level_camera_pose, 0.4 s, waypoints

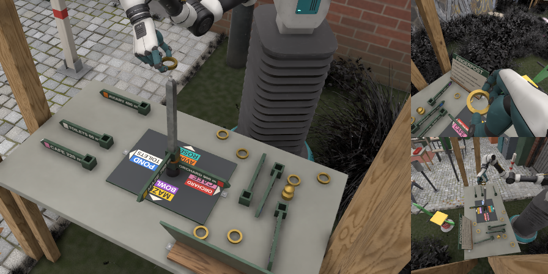R -71 681 904, 55 83 -5, -10 0 -100, 28, tips 15 18 107, 16 77 107, 6 45 62, -10 43 56, -22 41 51. Base. Camera 1187, 3 73 68, 100 -4 0
R482670476555583495490500400028t500500500i500500500m500500500r500500500l500500500 B500500500

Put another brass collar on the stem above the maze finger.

R483678480556583494490500401013t500510497i502489497r500499500
